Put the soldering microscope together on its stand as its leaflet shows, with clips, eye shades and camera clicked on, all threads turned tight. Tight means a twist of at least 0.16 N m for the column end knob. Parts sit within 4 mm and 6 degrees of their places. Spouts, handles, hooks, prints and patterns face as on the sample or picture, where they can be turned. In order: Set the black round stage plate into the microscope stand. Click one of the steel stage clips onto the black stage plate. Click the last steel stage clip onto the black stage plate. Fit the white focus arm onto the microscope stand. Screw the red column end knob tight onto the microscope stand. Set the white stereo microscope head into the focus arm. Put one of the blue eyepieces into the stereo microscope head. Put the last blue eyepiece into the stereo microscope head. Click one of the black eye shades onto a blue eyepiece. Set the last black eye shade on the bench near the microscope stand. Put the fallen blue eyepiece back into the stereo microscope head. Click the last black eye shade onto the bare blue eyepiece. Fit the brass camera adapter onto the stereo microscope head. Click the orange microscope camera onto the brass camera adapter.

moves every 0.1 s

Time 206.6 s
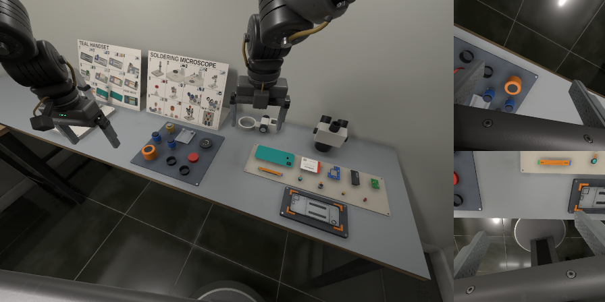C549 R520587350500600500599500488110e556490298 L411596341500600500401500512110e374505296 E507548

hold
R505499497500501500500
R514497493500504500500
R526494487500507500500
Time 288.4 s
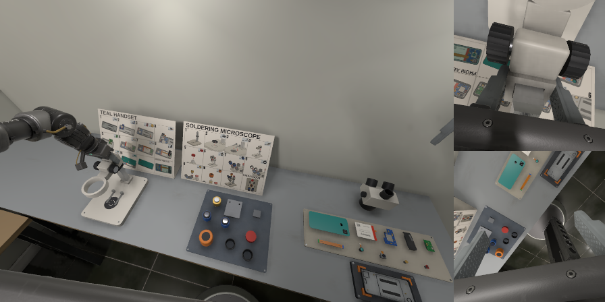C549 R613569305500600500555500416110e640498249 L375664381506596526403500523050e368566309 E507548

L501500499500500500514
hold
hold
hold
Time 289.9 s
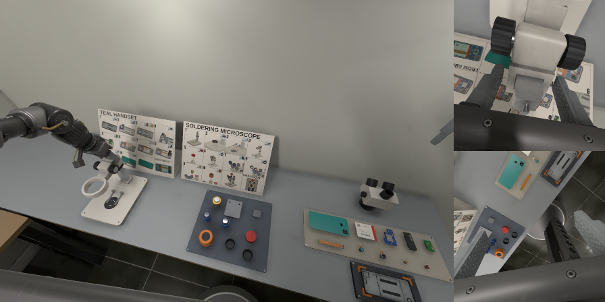C549 R613569305500600500555500416110e640497249 L375659380506596526403500523059e367564308 E507548

L505455497499502501500
L515450493498502501500
L526451489497502501500e495473495
L539461483497503501500e498478497
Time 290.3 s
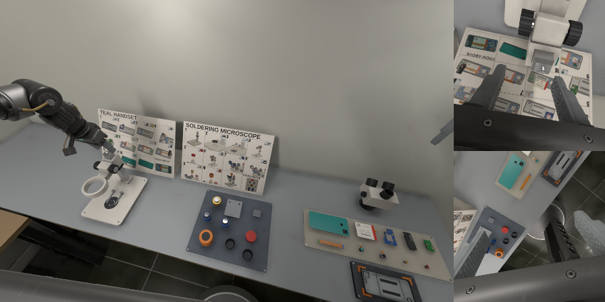C549 R613569305500600500555499416110e640497249 L381640378506597524403499526059e364554305 E507548

L549472479497503501500e502483501
L555485476497503501500
L557493476497503501500
L558501475497504501500
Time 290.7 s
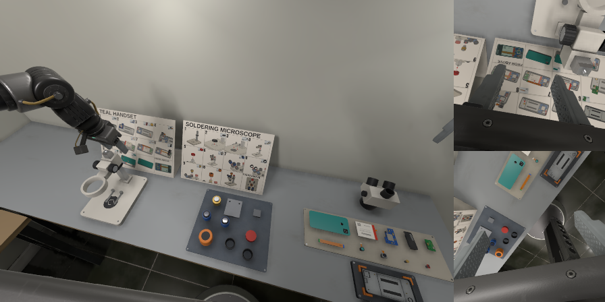C549 R613568305500600500555500416110e639497249 L401634369505598520405499530059e364549306 E507548

L558506475497504501500
L557511475497503501500e522501523
L557513476497503501500
L557515475497503501500
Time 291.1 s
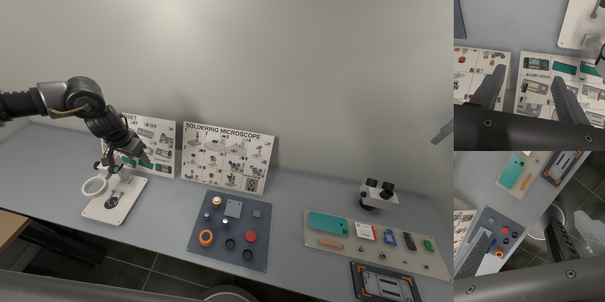C549 R613569305500600500555500416110e639497249 L423639360504599517406498534059e372551314 E507548

L555517475498503501500
L555518476498503500500
L554520476497503500500e541510528
L554521477497503501500
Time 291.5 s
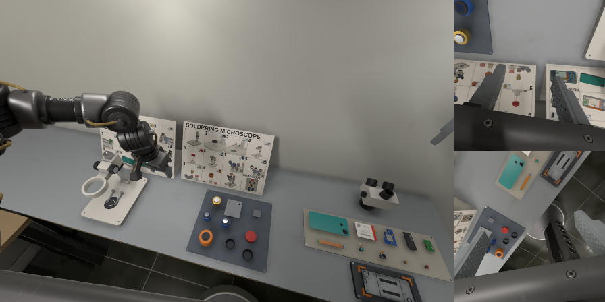C549 R613569305500600500555500416110e640497249 L444646350503599513407498538059e385555325 E507548

L553522477497503501500
L554523476498504501500
L553524477498503500500
L552525477498503500500
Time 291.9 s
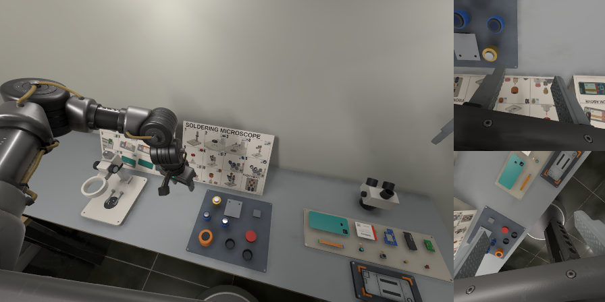C549 R613569305500600500555500416110e639497249 L461654343502599511409498541059e404561334 E507548

L552526477497503501500e556521514
L551527477497503501500e557522510
L551527478497503501500e557522506
L551529477498503500500
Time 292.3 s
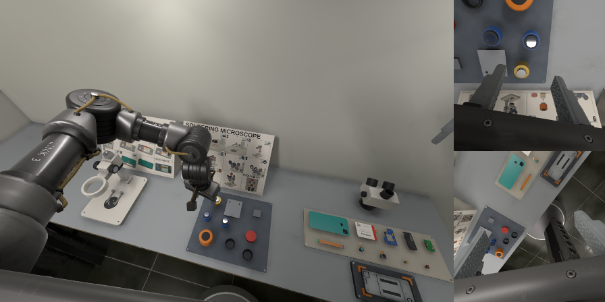C549 R613569305500600500555500416110e639497249 L481664334501600507411498545059e426570338 E507548

L550529478498504500500
L550531477498504500500
L549531479498503501500
L548532478498503501500e553526486
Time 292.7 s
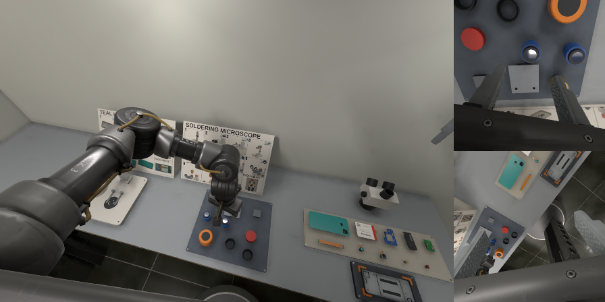C549 R613569305500600500555500416110e639497249 L502677325501600504413499549059e446580336 E507548

L548533479498503501500e551524483
L545534480498503500500e548524480
L542534482498503500500
L534531485
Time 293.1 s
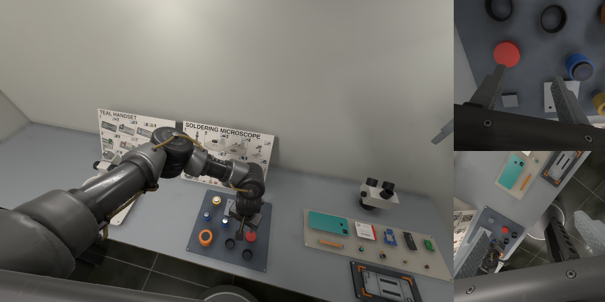C549 R612569305500600500555500416110e639497249 L519690318500600500415500553059e464590328 E507548

L527529488499501500500
L517524492e515523481
L511520495e508520485
L504513498
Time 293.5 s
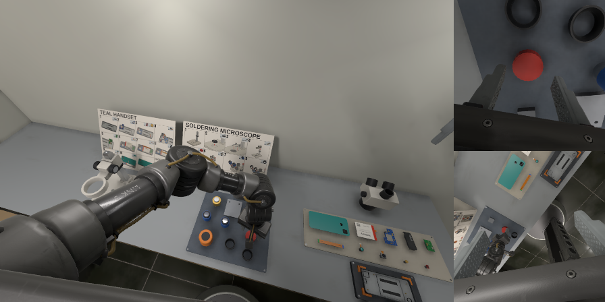C549 R612569305500600500555500416110e639497249 L525698315499600500415500553059e473598321 E507548

hold
L500500500
hold
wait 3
L500500501
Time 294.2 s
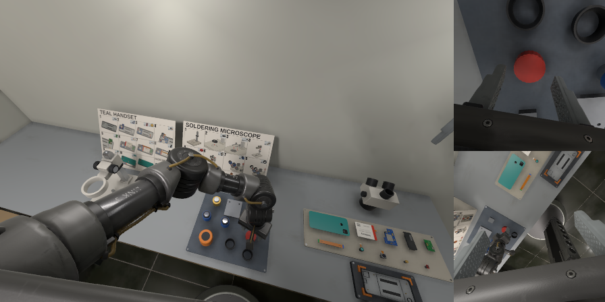C549 R613569305500600500555500416110e639497249 L526699315500600500415500553059e473599320 E507548

hold
hold
hold
L499508498
